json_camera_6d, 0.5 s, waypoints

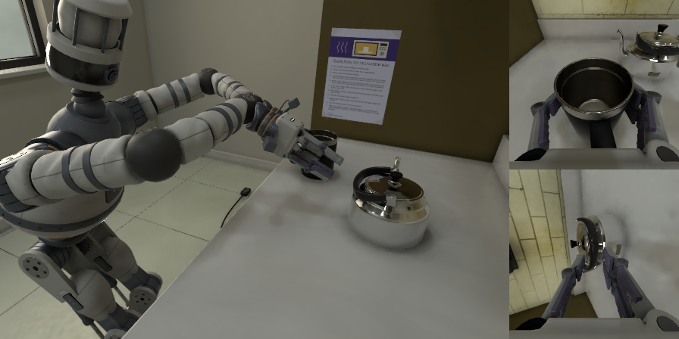R 163 -10 690, 82 56 -15, -39 73 56, 31. L 183 -58 877, 83 54 -13, -40 41 -82, 89. Camera 421, 2 -89 -45
{"right": {"position": [0.163, -0.010, 0.690], "rotation": [-0.424, 0.401, -0.812, -0.394, 0.725, 0.564], "gripper": 0.031}, "left": {"position": [0.183, -0.058, 0.877], "rotation": [0.390, -0.735, -0.554, -0.397, 0.409, -0.822], "gripper": 0.089}}

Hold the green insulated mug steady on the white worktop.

{"right": {"position": [0.204, 0.021, 0.683], "rotation": [-0.422, 0.402, -0.813, -0.394, 0.726, 0.564], "gripper": 0.031}, "left": {"position": [0.183, -0.059, 0.877], "rotation": [0.391, -0.735, -0.553, -0.396, 0.408, -0.823], "gripper": 0.078}}
